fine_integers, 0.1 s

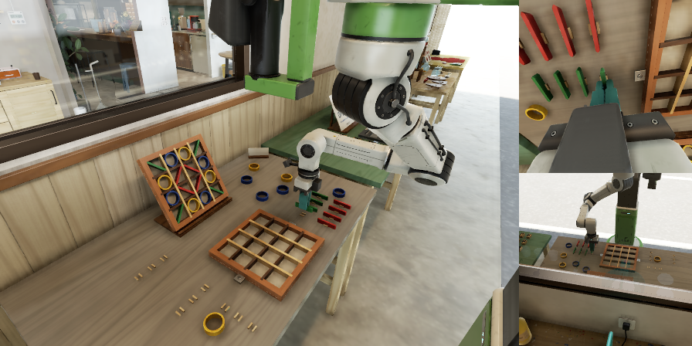R 518 -172 50, 0 0 -100, -4 100 0, 6. Base. Camera 175 571 650, 51 -70 -51, -80 -60 2
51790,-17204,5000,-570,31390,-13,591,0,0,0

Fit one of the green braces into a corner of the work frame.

50607,-15365,6273,-2494,31399,-119,22,0,0,0
